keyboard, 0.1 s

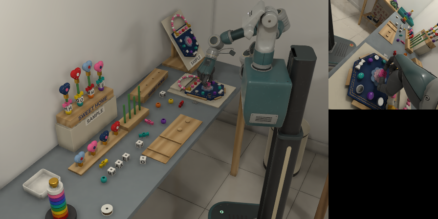R 224 1109 1819, 0 100 0, -52 0 -85, 11, tips 17 29 106, 18 65 108, 6 45 62, -10 43 56, -22 42 51. Base. Camera 1155, 0 57 82, 100 0 0

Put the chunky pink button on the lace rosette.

> f3 w1 e1 x11
